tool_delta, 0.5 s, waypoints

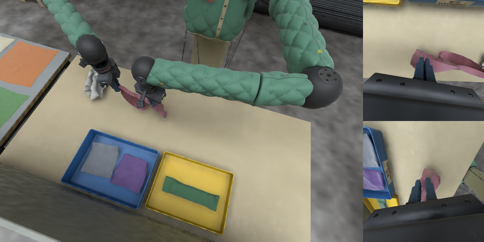R -267 635 434, 10 99 -4, -2 4 100, 13. L -99 633 355, 0 100 0, -88 0 47, 3. Base. Camera 847, 3 92 40, 100 -4 0

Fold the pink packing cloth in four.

R463457459498505521494 L508447448500500492497 B500500500
